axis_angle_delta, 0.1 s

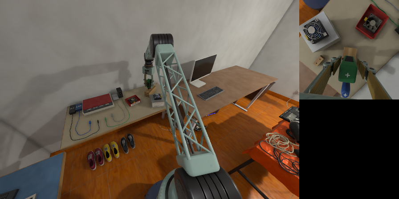R 1004 -304 143, 0 0 -100, 82 57 0, 68. Camera 56 171 796, 68 -35 -64, -46 -89 0

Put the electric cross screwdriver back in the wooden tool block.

position: 0.0 0.0 0.0; rotation: 0.48 0.87 0.10 0.1; gripper: 7.2
